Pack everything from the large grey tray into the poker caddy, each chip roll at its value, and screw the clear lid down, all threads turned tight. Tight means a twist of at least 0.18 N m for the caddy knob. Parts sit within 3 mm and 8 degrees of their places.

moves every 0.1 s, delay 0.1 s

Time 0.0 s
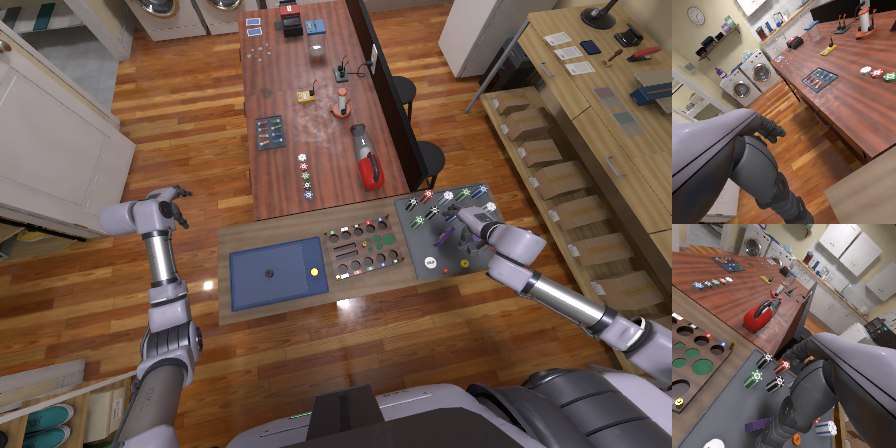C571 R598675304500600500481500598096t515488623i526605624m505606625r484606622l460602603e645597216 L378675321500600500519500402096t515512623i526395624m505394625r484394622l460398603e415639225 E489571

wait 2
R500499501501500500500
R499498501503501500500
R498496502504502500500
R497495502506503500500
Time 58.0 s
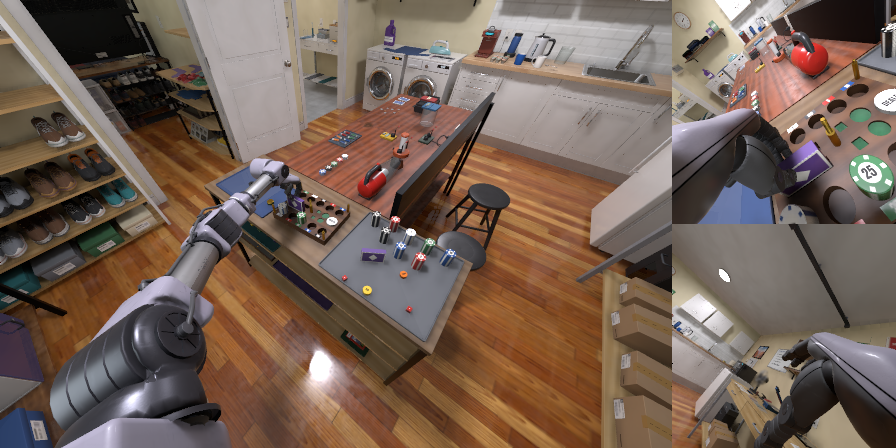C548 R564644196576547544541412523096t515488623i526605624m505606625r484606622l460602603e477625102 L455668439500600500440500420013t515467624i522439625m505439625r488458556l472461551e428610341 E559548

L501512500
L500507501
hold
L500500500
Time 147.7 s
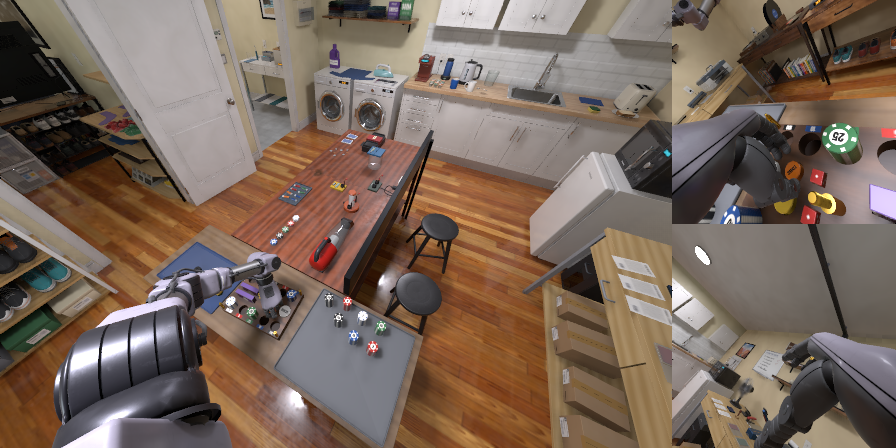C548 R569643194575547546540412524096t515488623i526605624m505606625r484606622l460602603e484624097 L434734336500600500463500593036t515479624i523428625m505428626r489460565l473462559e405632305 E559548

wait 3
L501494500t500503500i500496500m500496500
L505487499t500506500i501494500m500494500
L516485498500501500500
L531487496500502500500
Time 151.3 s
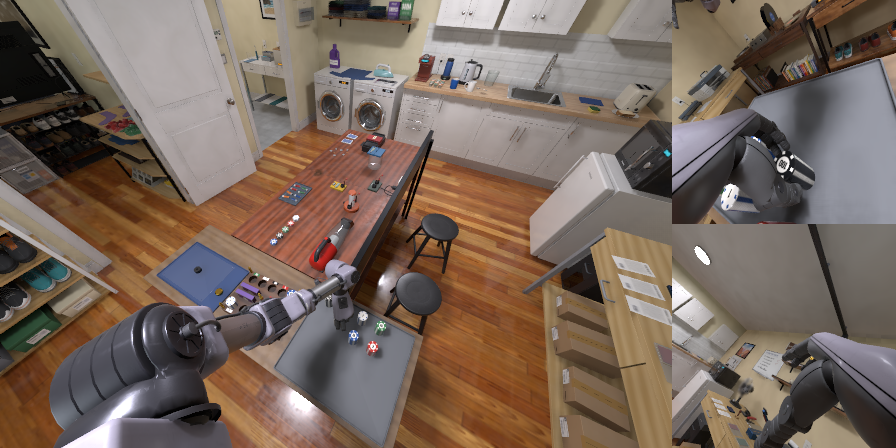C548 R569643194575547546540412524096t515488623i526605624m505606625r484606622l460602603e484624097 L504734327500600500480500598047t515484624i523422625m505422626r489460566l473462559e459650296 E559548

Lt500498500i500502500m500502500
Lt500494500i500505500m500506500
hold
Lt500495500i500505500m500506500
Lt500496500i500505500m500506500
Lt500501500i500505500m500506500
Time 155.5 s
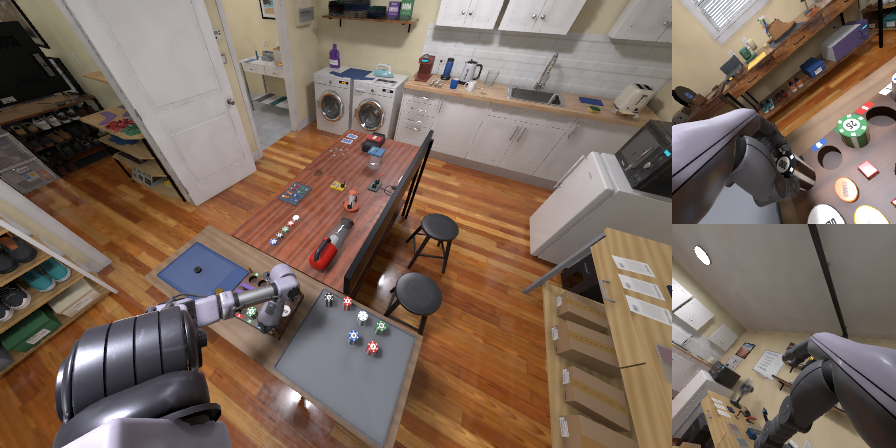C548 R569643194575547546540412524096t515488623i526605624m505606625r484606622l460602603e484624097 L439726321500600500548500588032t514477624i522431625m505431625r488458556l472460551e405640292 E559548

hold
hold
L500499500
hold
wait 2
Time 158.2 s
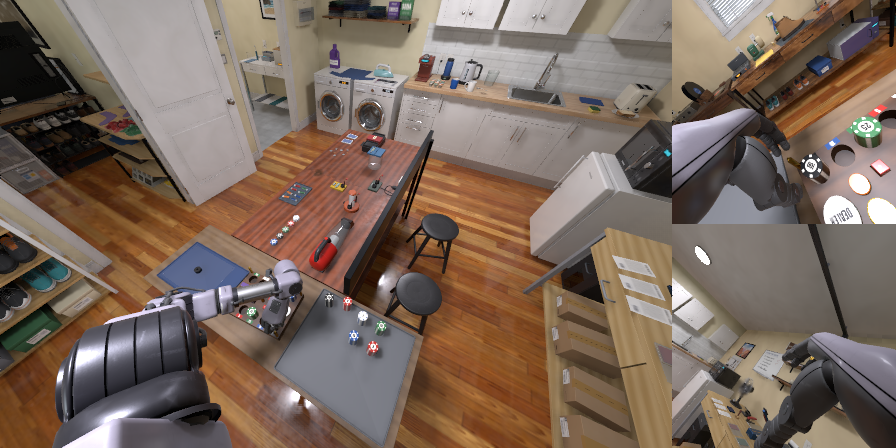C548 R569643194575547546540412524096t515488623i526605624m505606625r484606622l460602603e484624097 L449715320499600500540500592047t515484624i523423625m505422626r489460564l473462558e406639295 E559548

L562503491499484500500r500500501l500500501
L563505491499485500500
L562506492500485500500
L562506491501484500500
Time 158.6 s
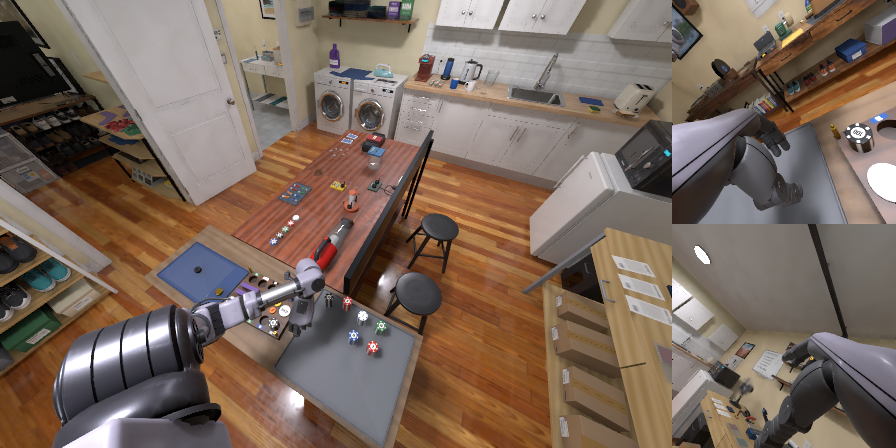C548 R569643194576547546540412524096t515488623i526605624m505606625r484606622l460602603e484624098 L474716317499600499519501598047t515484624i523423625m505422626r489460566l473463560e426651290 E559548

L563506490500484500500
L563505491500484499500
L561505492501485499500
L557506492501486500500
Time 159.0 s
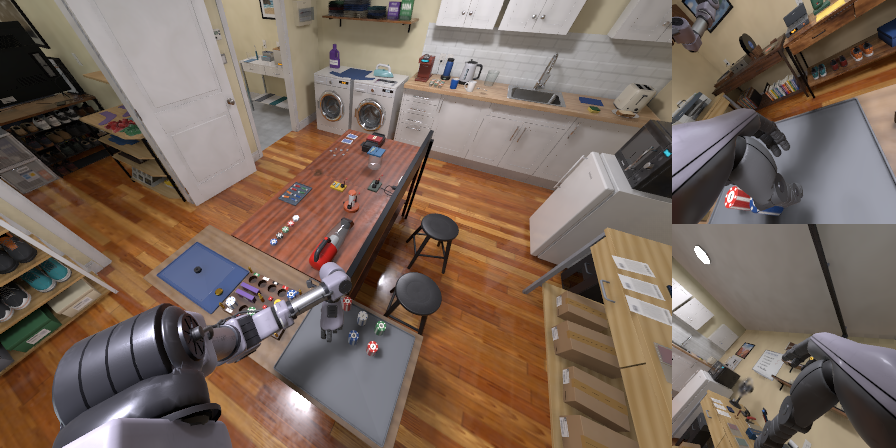C548 R569643194576547546540412524096t515488623i526605624m505606625r484606622l460602603e484624098 L500719313500600499496501600047t515484624i523423625m505422626r489460566l473463560e448655285 E559548

L548510493500488500500
L534513495500491499500
L519516497501495499500
L509515499
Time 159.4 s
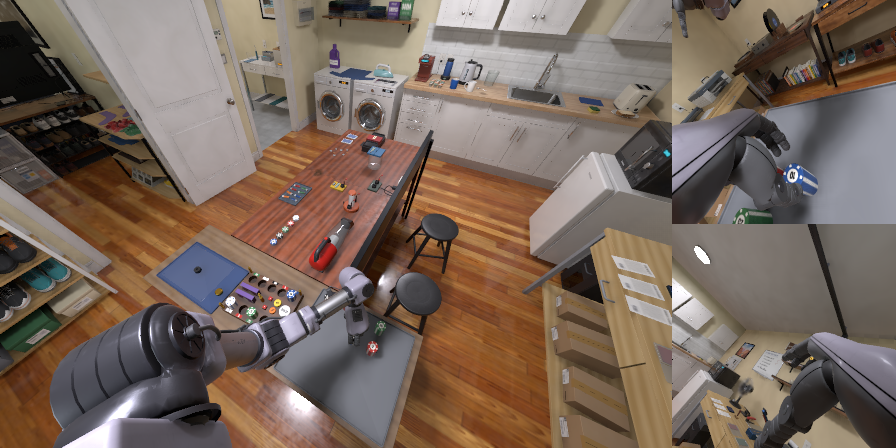C548 R569643194575547546540412524096t515488623i526605624m505606625r484606622l460602603e484624098 L518723311500600499481501598047t515484624i523423625m505422626r489460566l473463560e461655283 E559548

L502510500
L500503500500500500500
hold
hold
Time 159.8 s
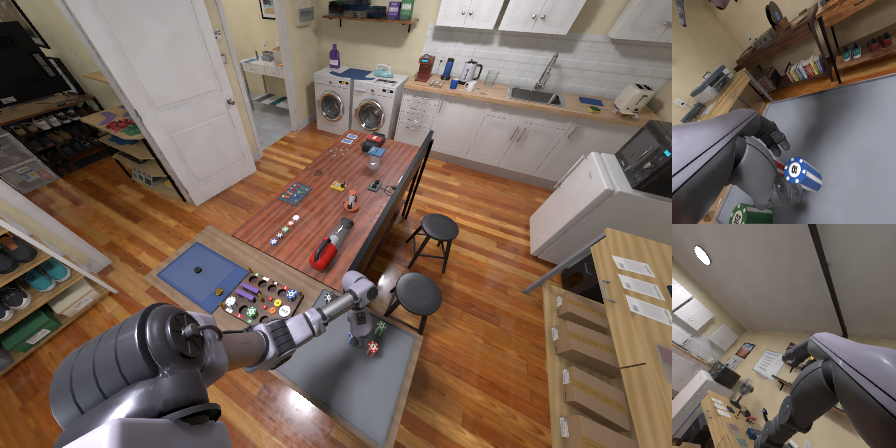C548 R569643194575547546540412524096t515488623i526605624m505606625r484606622l460602603e484624097 L519726310500600500480500598047t515484624i523423625m505422626r489460566l473463560e463654283 E559548

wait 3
L499505500
L499509500
L499512500
L500512500
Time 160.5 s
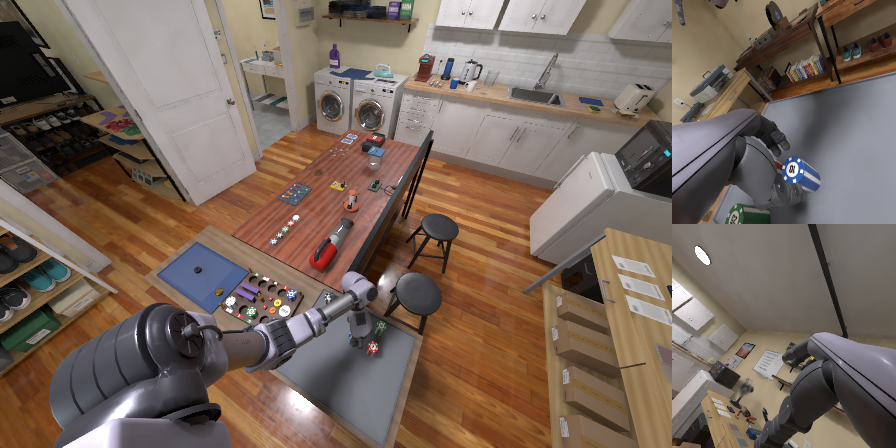C548 R569643194575547546540412524096t515488623i526605624m505606625r484606622l460602603e484624097 L519729310500600499480500598047t515484624i523423625m505422626r489460566l473463560e464654284 E559548

L500512500
L500511500
hold
L500502500
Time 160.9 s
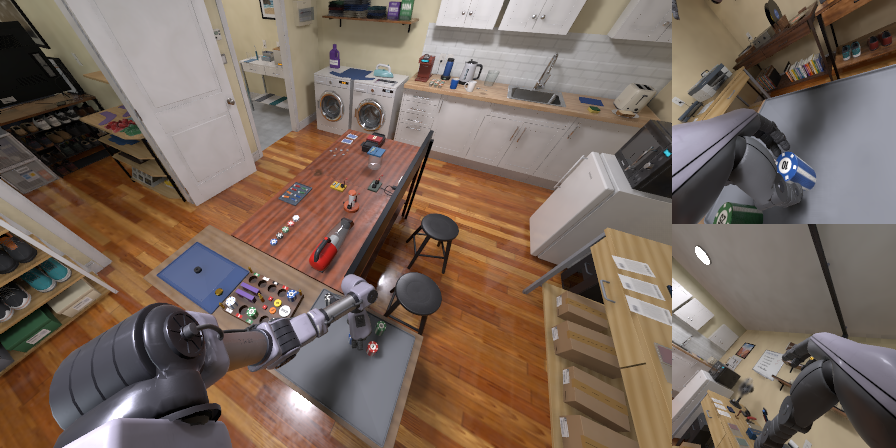C548 R569643194575547546540412524096t515488623i526605624m505606625r484606622l460602603e484624097 L519734311500600499480500598047t515484624i523423625m505422626r489460566l473463560e466653284 E559548

hold
hold
Lt500496500i500503500m500504500
Lt500495500i500504500m500505500
Lt500495500i500504500m500505500
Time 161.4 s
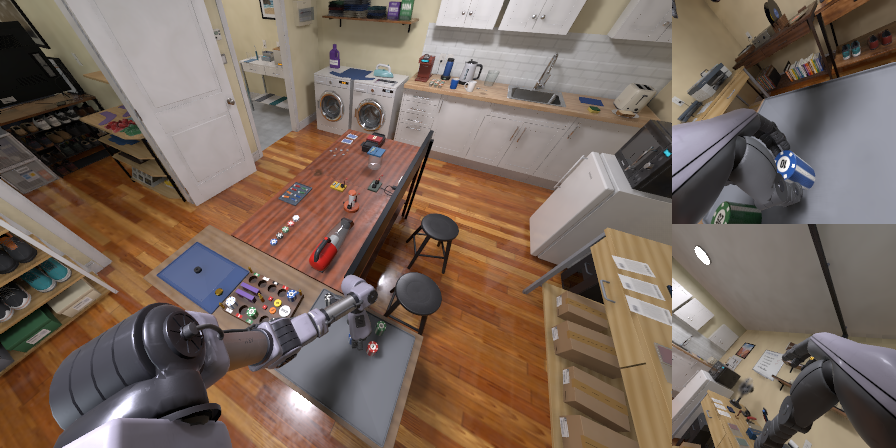C548 R569643194575547546540412524096t515488623i526605624m505606625r484606622l460602603e484624097 L519734310500600500480500598042t515482624i523425625m505425626r489460566l473463560e466653284 E559548

Lt500496500i500504500m500506500
Lt500496500i500504500m500505500
Lt500496500i500504500m500506500
Lt500499500i500499500m500501499
Lt500493498i500502499m500504498r500500499l500500499
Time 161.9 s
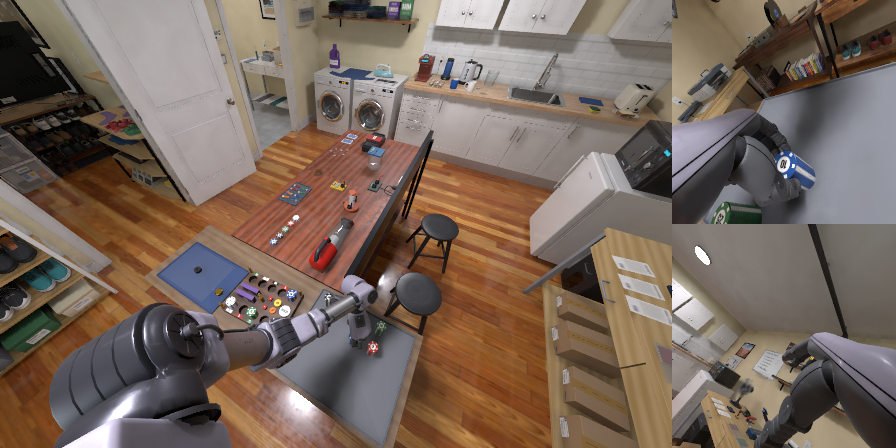C548 R569643194575547546540412524096t515488623i526605624m505606625r484606622l460602603e484624097 L519734310500600500480500598035t515479625i523429625m505430626r489460566l473463560e466653284 E559548

Lt501486497i500505499m500507497r500500497l500500497
Lt501482496i499508499m500509497
L500497500t501484496r500500497l500500497
L500490500t501483496i499508498m500510497r500500497l500500498
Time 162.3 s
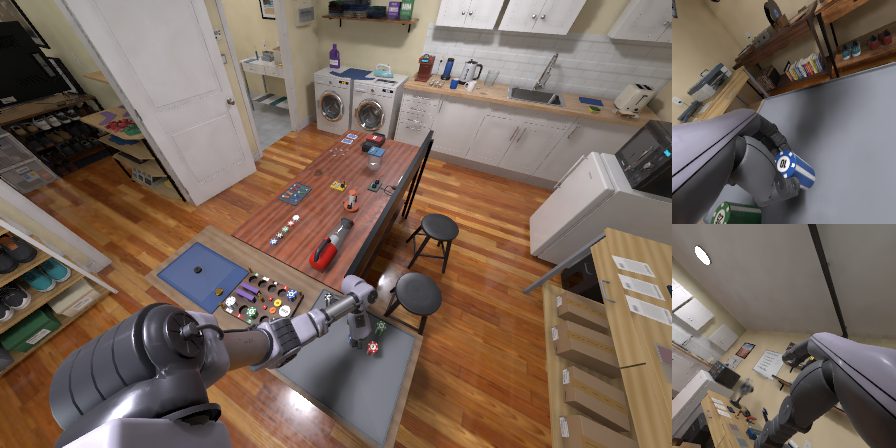C548 R569643194575547546540412524096t515488623i526605624m505606625r484606622l460602603e484624097 L519733310500600500480500598032t515477624i523429625m505430625r489460563l473462557e466654284 E559548

L498481501l500500498
L496472502t501484496r500500497l500500498
L484468504
L467469506500501500500r500499497l500499498
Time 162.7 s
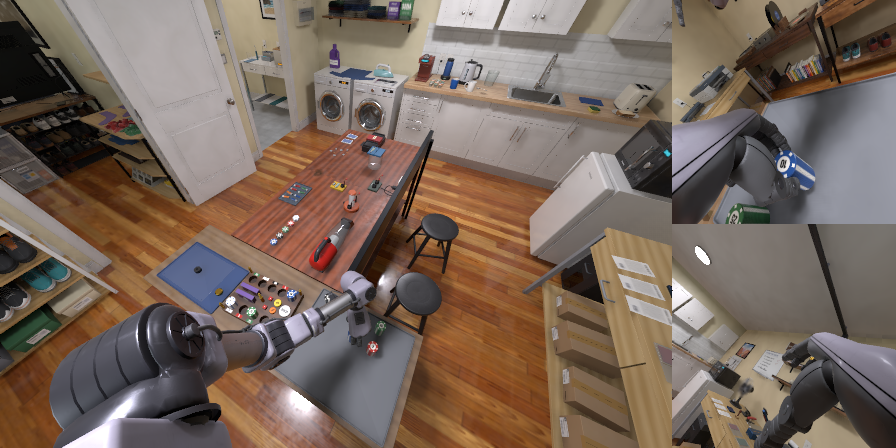C548 R569643194575547546540412524096t515488623i526605624m505606625r484606622l460602603e484624097 L514722311500600500480500598032t515477624i523430625m505430625r489460559l473462554e459655283 E559548

L450475509500503500500
L442483511499504500500
L437487512499504500500t501483496r500499499l500499498
L435489513499503500500
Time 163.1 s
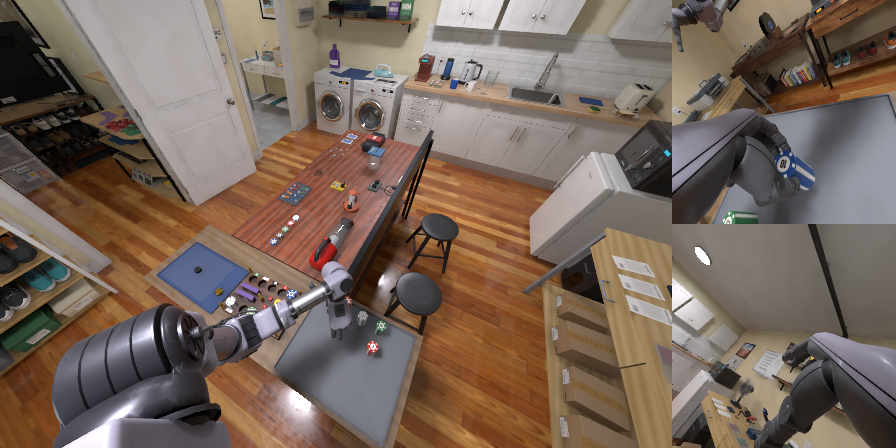C548 R569643194575547546540412525096t515488623i526605624m505606625r484606622l460602603e484624097 L490715315500600500486500599032t515477624i523430625m505431625r488458557l473461552e434653289 E559548

L436489512499503500500
L438489512500503500500r500499499l500499499
L435489513500504501500
L435489513499504500500
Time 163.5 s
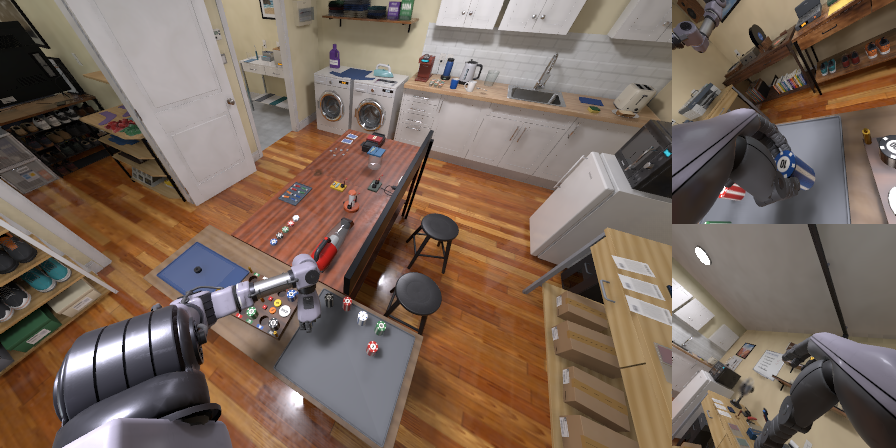C548 R568643194575547546540412525096t515488623i526605624m505606625r484606622l460602603e484624097 L467711319500600500490500599032t515477624i523430625m505431625r488457556l472460550e407636301 E559548

L437489512499503500500
L436488512500503500500
L440493512500503500500
L444501512500503500500
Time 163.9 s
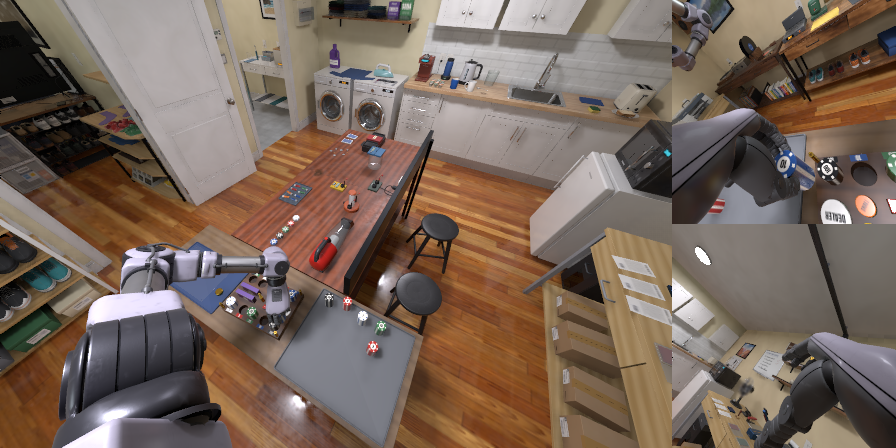C548 R569643194575547546540412524096t515488623i526605624m505606625r484606622l460602603e484624097 L439707324500600500495500600032t515477624i523430625m505431625r488457556l472460550e393606316 E559548

L454513510500503500500
L467524507
L481531503
L491532501
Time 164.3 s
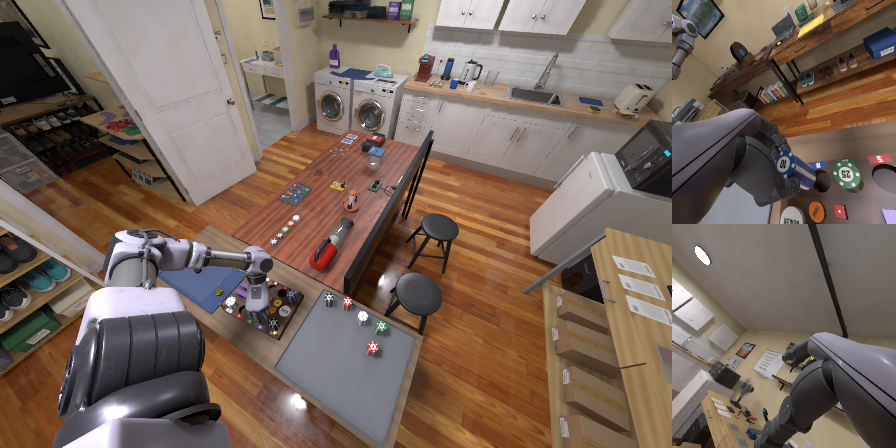C548 R569643194575547546540412524096t515488623i526605624m505606625r484606622l460602603e484624097 L427715327500600500497500600032t515477624i523430625m505431625r488457556l472460550e391609313 E559548

L497526500
L499519500
L500510500
L501504500
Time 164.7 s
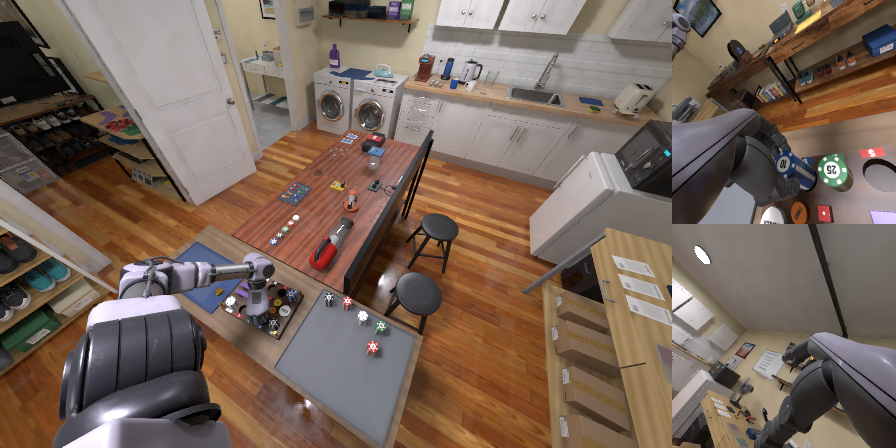C548 R569643194575547546540412524096t515488623i526605624m505606625r484606622l460602603e484624098 L426724327500600500497500600032t515477624i523430625m505431625r488457556l472460550e393621306 E559548

hold
hold
hold
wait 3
L501501500
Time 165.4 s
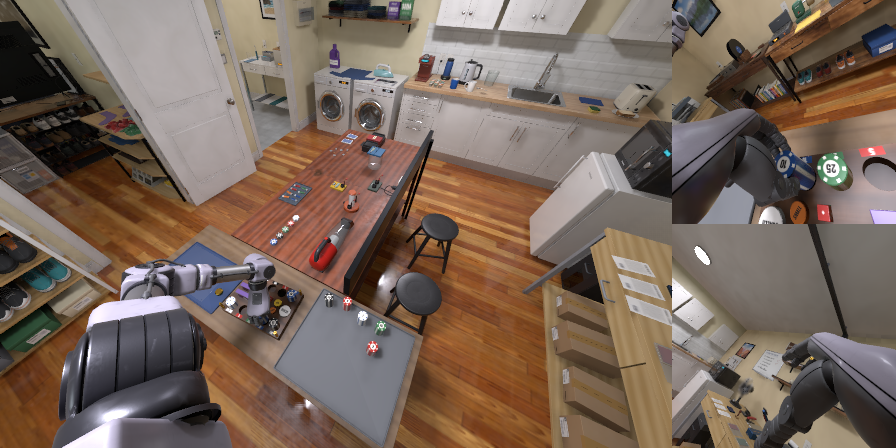C548 R569643194575547546540412524096t515488623i526605624m505606625r484606622l460602603e484624097 L426724327500600500497500600032t515477624i523430625m505431625r488457556l472460550e393621305 E559548

L501502500
L501503500
L500503501
L500504500
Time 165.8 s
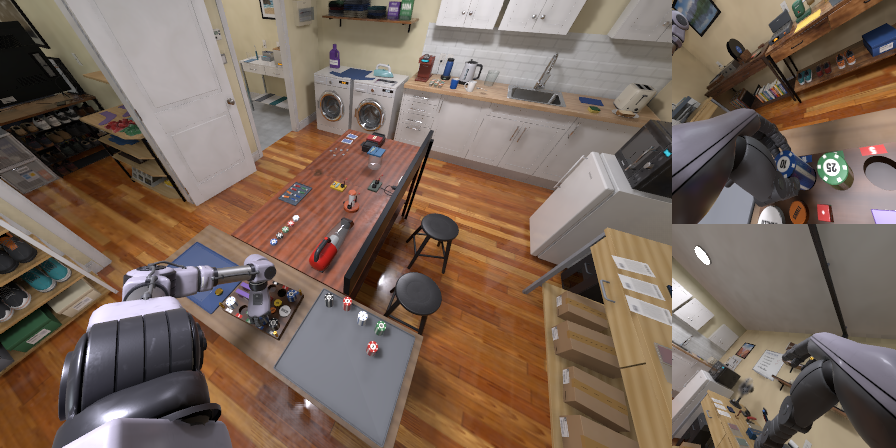C548 R569643194575547546540412524096t515488623i526605624m505606625r484606622l460602603e484624097 L427726327500600500497500600032t515477624i523430625m505431625r488457556l472460550e394623304 E559548

L500504500
hold
hold
hold
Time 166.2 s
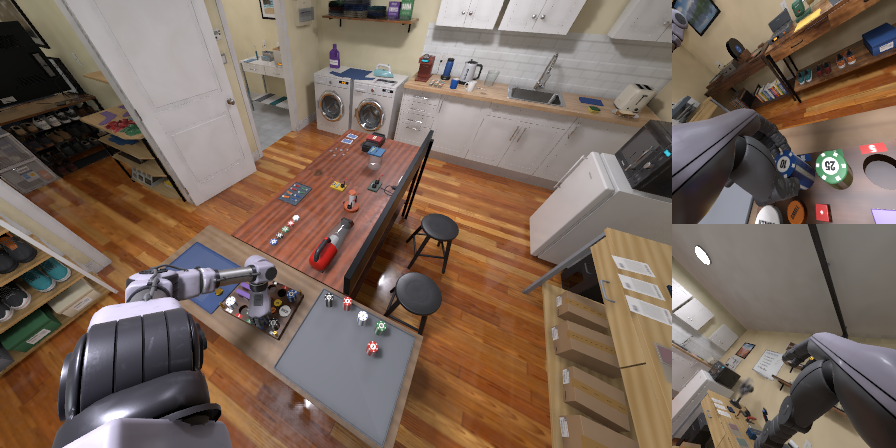C548 R569643194575547546540412524096t515488623i526605624m505606625r484606622l460602603e484624097 L427727327500600500497500600032t515477624i523430625m505431625r488457556l472460550e395625304 E559548

L500506500
L500513500
L500515500
L500512500
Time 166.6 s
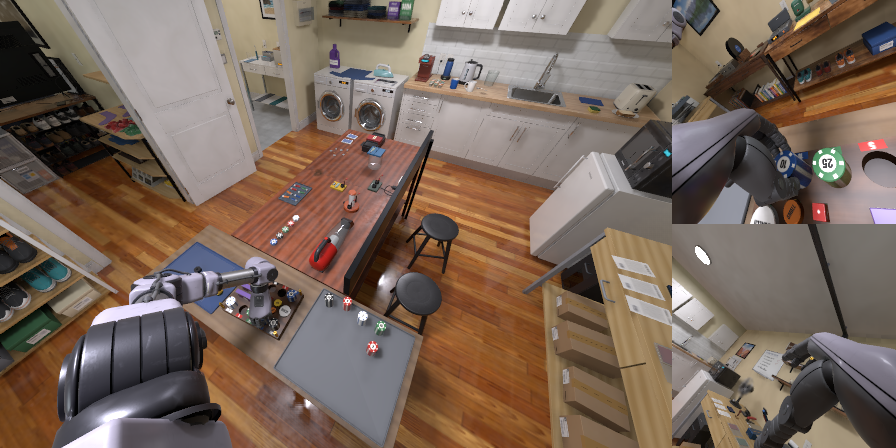C548 R569643194575547546540412524096t515488623i526605624m505606625r484606622l460602603e484624097 L427731327500600500497500600032t515477624i523430625m505431625r488457556l472460550e398629301 E559548

L500507500
hold
hold
Lt501487497i500505499m500507498
L500500500t500496500i500502500m500502500
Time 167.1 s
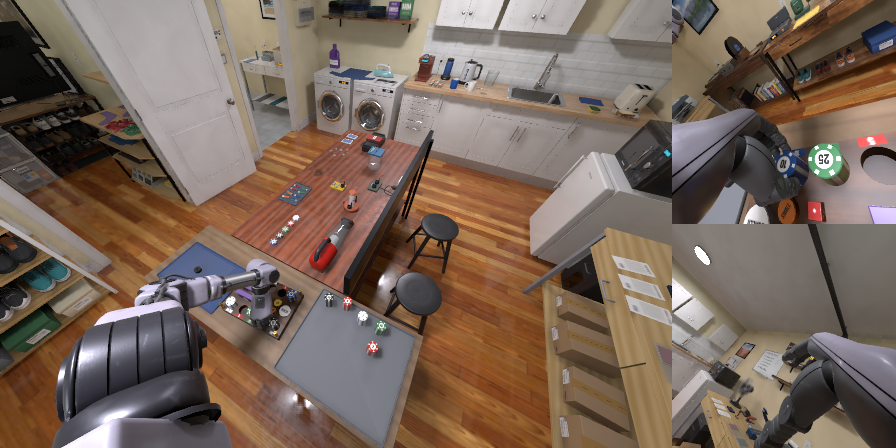C548 R569643194575547546540412524096t515488623i526605624m505606625r484606622l460602603e484624097 L427733327500600500497500600036t515479624i523428625m505429626r488457556l472460550e399631300 E559548

Lt500501500i500499500m500499500
hold
Li500499500m500499500
L500499500t500501500i500499500m500499500
L500493500t500503500i500497500m500497500
L503485500t500506500i501494500m500493500r500501503l500501503
L512478498t500505500r500502506l500501504
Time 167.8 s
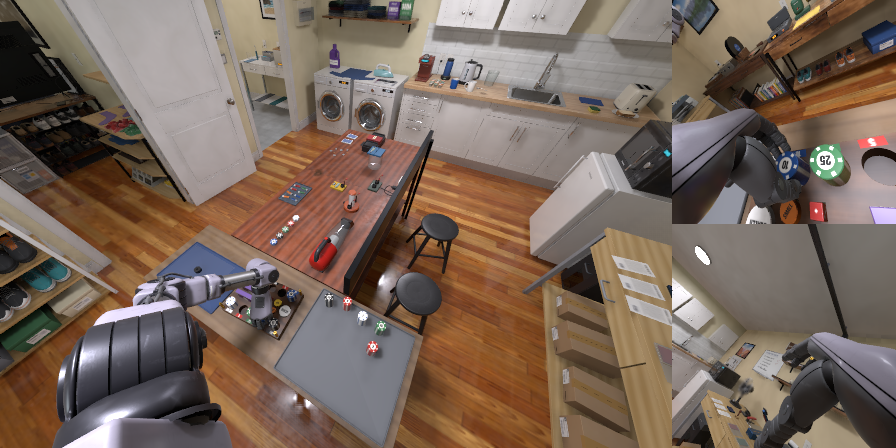C548 R569643194575547546540412524096t515488623i526605624m505606625r484606622l460602603e484624097 L427730327500600500497500600042t515482624i523425625m505425626r488458556l472460551e397628302 E559548

L525476494499499500500t500503500i500497500m500497500r500503507l500501505
L542483489499498500500r500501506l500501505
L556492486499497500500r500500504l500501504
L564499484500497500500l500501503
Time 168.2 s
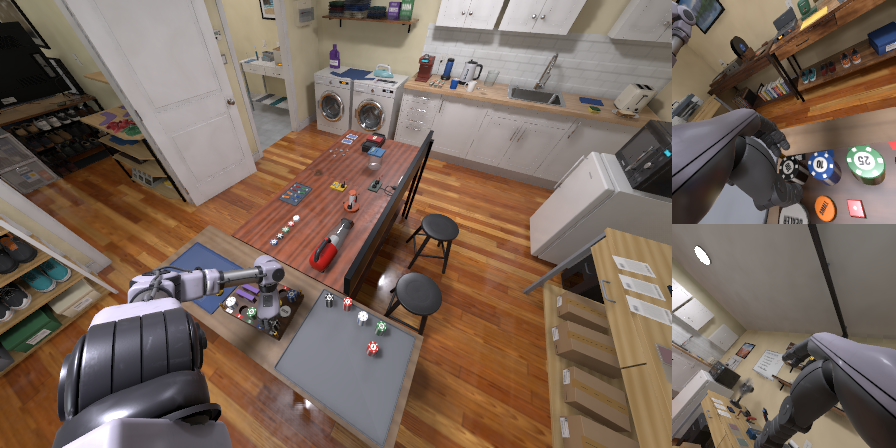C548 R569643194575547546540412524096t515488623i526605624m505606625r484606622l460602603e484624097 L443723323499600500495500600048t515485624i523422625m505422626r489460564l473462557e398629302 E559548

L566501484500497500500r500500502
L566501484500497500500l500500501
L566501484500497499500l500500501
L566501484500497500500t500499500
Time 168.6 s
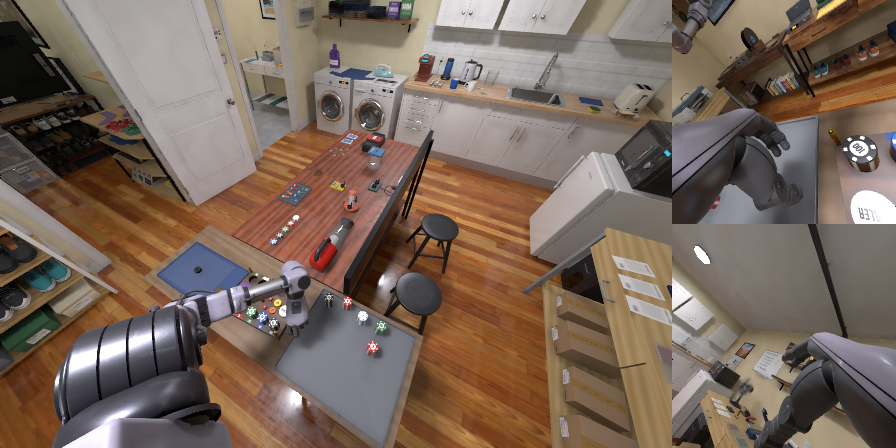C548 R569643194576547545540412524096t515488623i526605624m505606625r484606622l460602603e484624098 L469723317500600500490500600048t515485624i523422625m505422626r489460566l473462559e415645293 E559548

L566501484500497500500
L565500484500497500500
L567500484500497500500
L566501484500497500500
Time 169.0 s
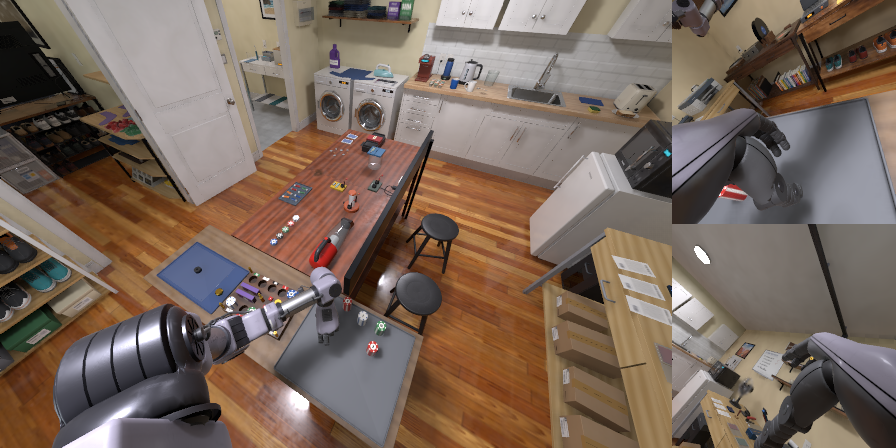C548 R569643194576547545540412524096t515488623i526605624m505606625r484606622l460602603e484624098 L496724310500600499486501599047t515484624i523422625m505422626r489460566l473462560e440655284 E559548

L566501484501497500500
L565500484501497500500
L563500484501497500500
L554500487
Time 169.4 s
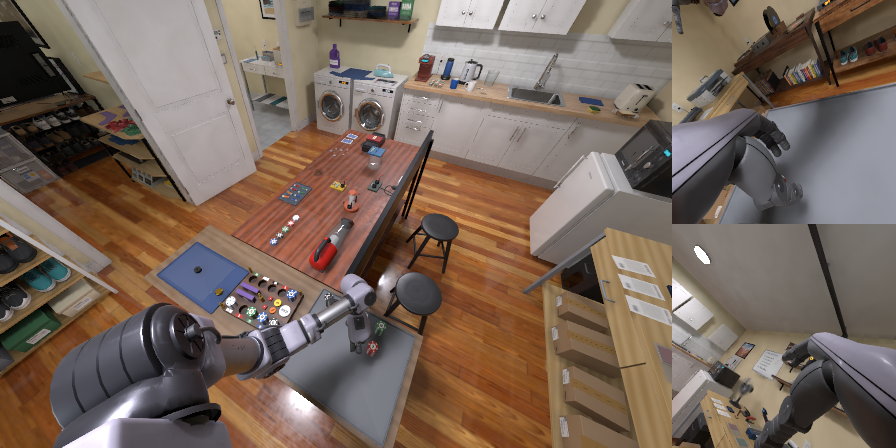C548 R569643194576547545540412524096t515488623i526605624m505606625r484606622l460602603e484624098 L523724304499600500482500598047t515484624i523422625m505422626r489460566l473462560e465655278 E559548

L543501489500498499500
L528505493
L514509496
L505507499
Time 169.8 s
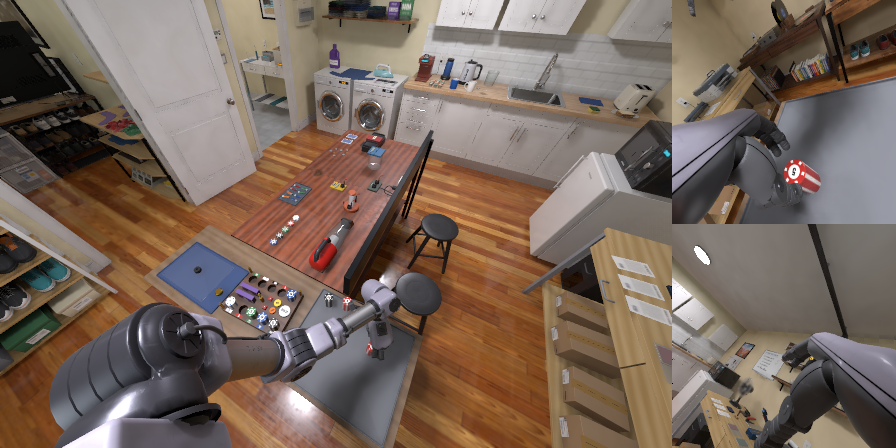C548 R569643194575547546540412524096t515488623i526605624m505606625r484606622l460602603e484624098 L536726301500600499480501598047t515484624i523422625m505422626r489460566l473462560e478652278 E559548

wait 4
L500500500
hold
hold
L500505500
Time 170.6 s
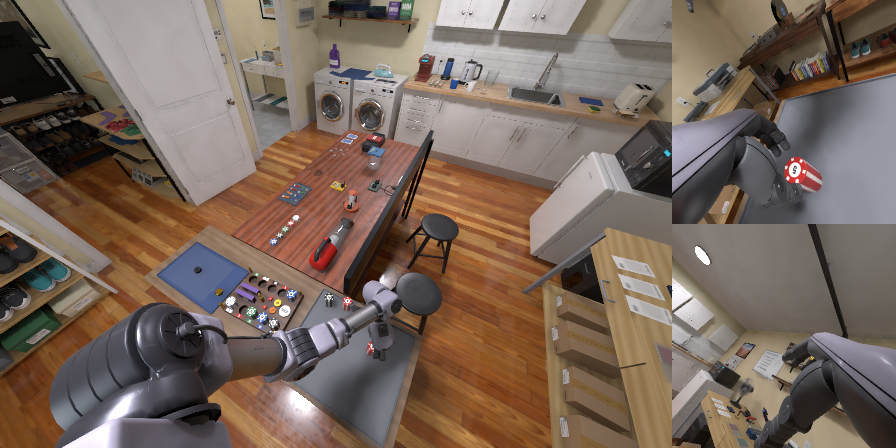C548 R569643194575547546540412524096t515488623i526605624m505606625r484606622l460602603e484624097 L536726301500600500480500598047t515484624i523422625m505422626r489460566l473462560e478652278 E559548

L499509500
L499512500
L499513500
L500513500
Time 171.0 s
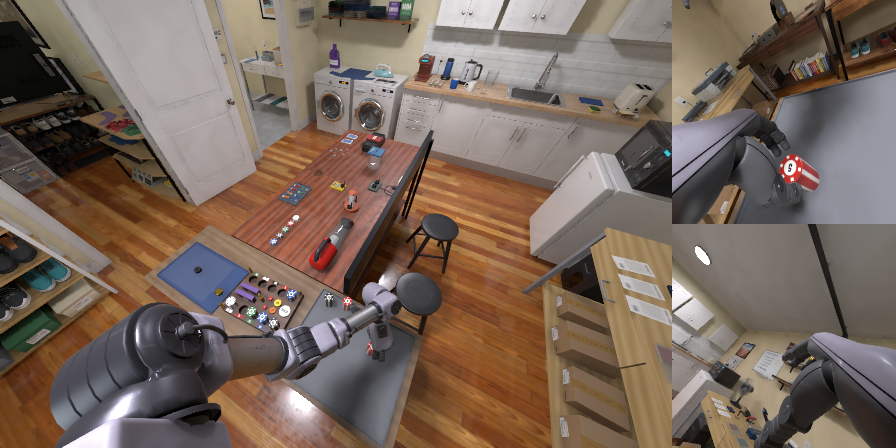C548 R569643194575547546540412524096t515488623i526605624m505606625r484606622l460602603e484624097 L536731301500600499480501598047t515484624i523422625m505422626r489460566l473462560e480651279 E559548

L500511500
hold
L500502500
hold
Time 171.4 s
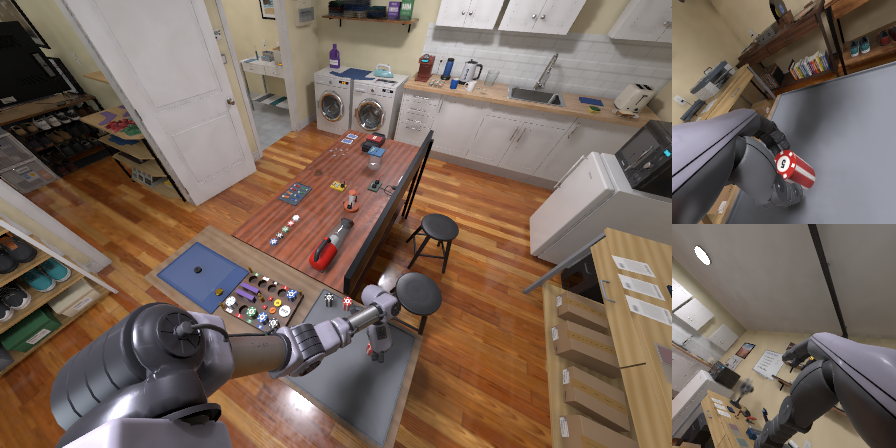C548 R569643194575547546540412524096t515488623i526605624m505606625r484606622l460602603e484624097 L536734301500600500480500598047t515484624i523422625m505422626r489460566l473462560e481650280 E559548

hold
Lt500498500i500501500m500502499
Lt500495500i500504500m500506499
Lm500505500
Lt500495500i500504500m500504500
Lt500496500i500504500m500504500
Lt500496500i500504500m500505500
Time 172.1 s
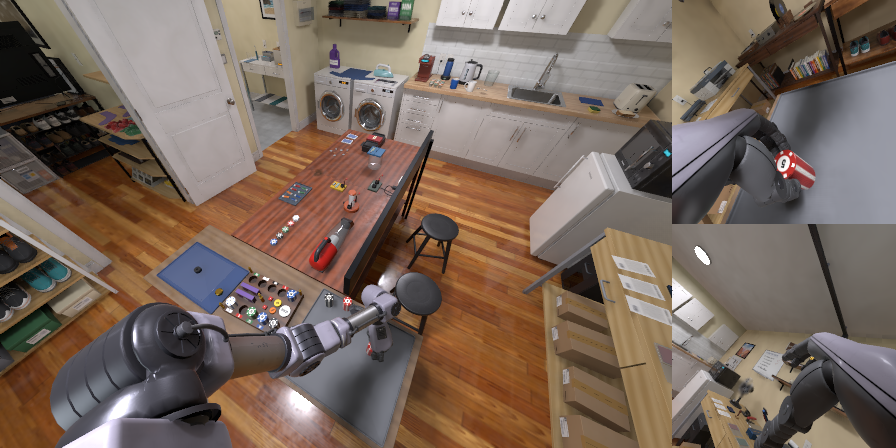C548 R569643194575547546540412524096t515488623i526605624m505606625r484606622l460602603e484624097 L536734301500600499480501598035t515479625i523429625m505429626r489460566l473462560e481650280 E559548

Lt500501500i500504500m500500501
Lt500496499i500501500m500501499
Lt501489497i500503499m500504498r500500498l500500498
Lt501483496i500505499m500507497r500500497
L500499500t501488497i500505499m500505498l500500497
L500494500t501489498i500506499m500506498r500500497
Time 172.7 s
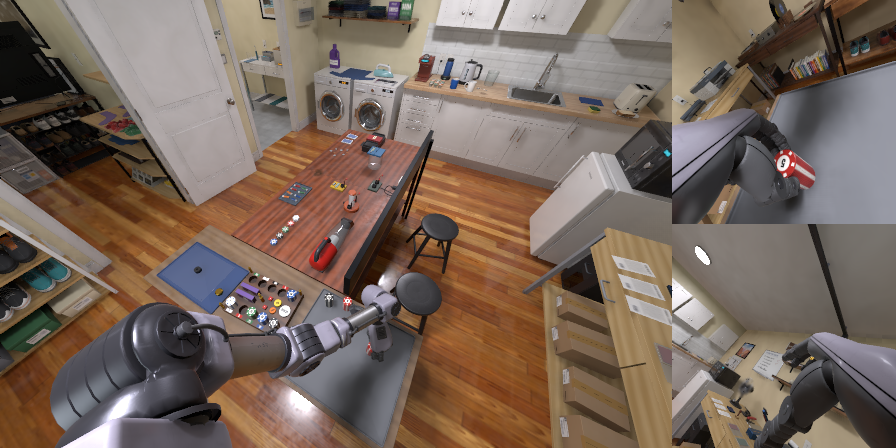C548 R569643194575547546540412524096t515488623i526605624m505606625r484606622l460602603e484624097 L536734301500600500480501598033t515476624i523428625m505429625r489460563l473462557e481650280 E559548

L500487500t501489498r500500497l500500498
L500478501m500507498l500500498
L498469502t501488498r500500497l500500498
L489461506t501486497i499507499m500507498l500500498
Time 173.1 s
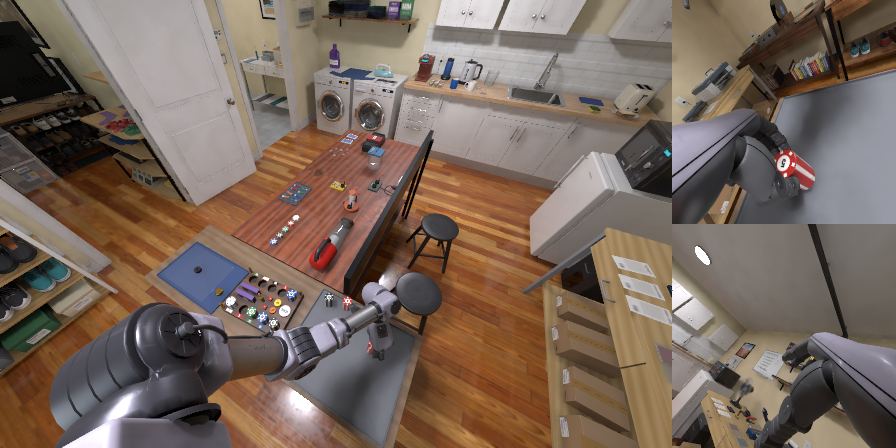C548 R569643194575547546540412524096t515488623i526605624m505606625r484606622l460602603e484624097 L536726301500600500480500598033t515477624i523429625m505430625r489460560l473462555e477652278 E559548

L478458511500499501500t501484496i499508498m500508497r500499497l500499498
L462468519l500499498
L451480525499498500500r500499498l500499498
L441492528499498500500m500508498r500499498
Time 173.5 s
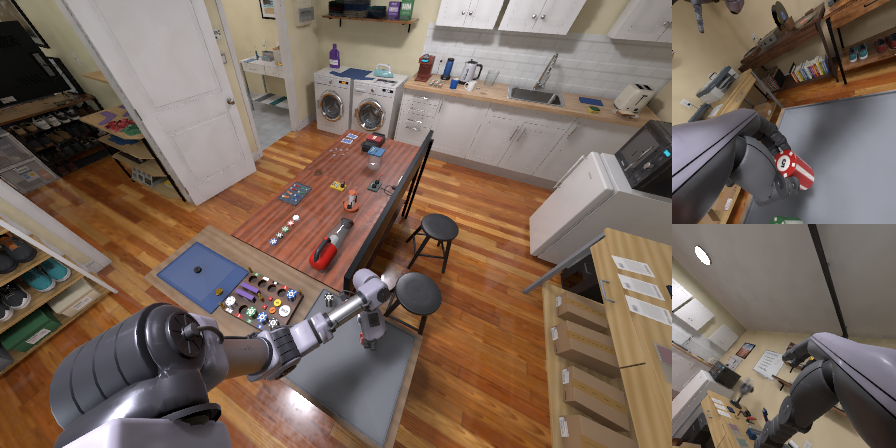C548 R569643194575547546540412525096t515488623i526605624m505606625r484606622l460602603e484624097 L522712308500600500479500598032t515476624i523429625m505430625r488459557l473461552e460655281 E559548

L439498529
L439501528500499501500r500499499l500499499
L437501527500499501500
L436501525500499500500
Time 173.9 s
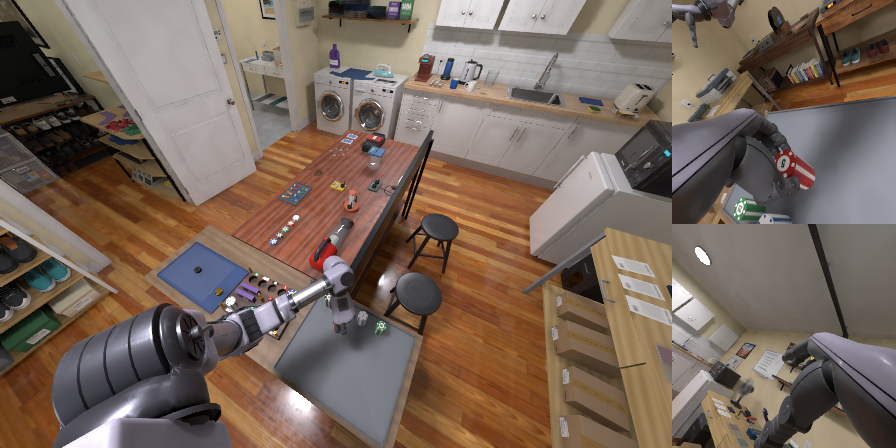C548 R569643194575547546540412525096t515488623i526605624m505606625r484606622l460602603e484624097 L493712320499600500477500597032t515476624i523429625m505430625r488457556l472460551e435651293 E559548

L436500523
L435500522499499500500
L435500520
L434500519
